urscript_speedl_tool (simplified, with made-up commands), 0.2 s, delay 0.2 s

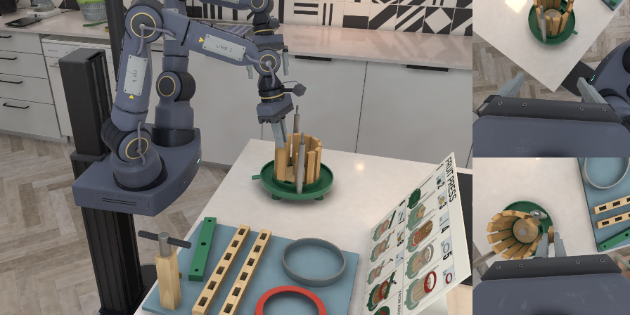R 117 590 1138, 21 97 -15, -55 -1 -84, 10. L 99 514 1475, 10 91 -39, -97 -1 -26, 110. Base. Camera 789, -1 49 87, 100 1 0

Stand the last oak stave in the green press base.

right: speedl(in_tool([-0.007, -0.049, 0.031, -0.02, -0.01, -0.01]), a=5)
right: rq_move(254)
left: speedl(in_tool([0.000, 0.000, 0.000, 0.00, 0.00, 0.00]), a=5)
left: rq_move(0)
set_base([0.000, 0.000, 0.00])
